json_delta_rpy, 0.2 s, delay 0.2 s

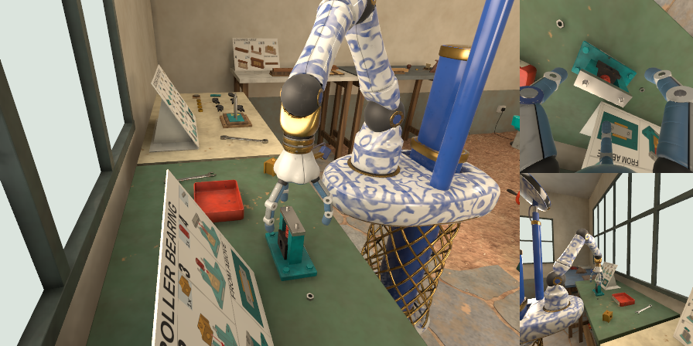R 418 268 121, -1 1 -100, 1 100 1, 122, tips 0 -69 147, 60 34 147, -60 34 147. Base. Camera 624 802 508, -21 -86 -46, -97 22 2

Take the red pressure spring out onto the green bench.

{"arm": {"position": {"x": -0.1, "y": -0.2, "z": -5.3}}}
